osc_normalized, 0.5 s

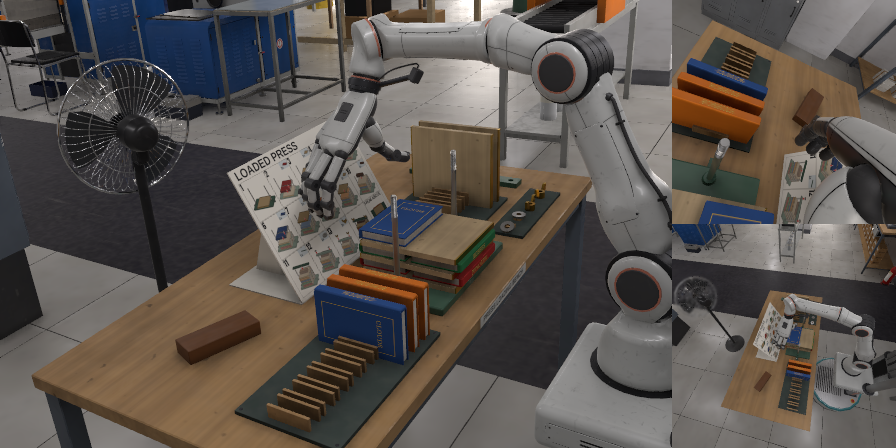R 614 -32 206, -11 -23 -97, 29 92 -25, 136, tips 21 -43 156, 30 175 158, 6 176 158, -18 176 153, -42 172 125. Base. Camera -136 1120 762, 53 -74 -41, -83 -56 -8

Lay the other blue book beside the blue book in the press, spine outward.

[-0.028, 0.481, 0.257, -0.371, -0.280, -0.307, -1.00, 0.000, 0.000, 0.000, 0.000, 0.000, 0.000, 0.000, 0.000, 0.000, 0.000, 0.000, 0.000, 0.000, 0.000, 0.000, 0.000, 0.000, 0.000]
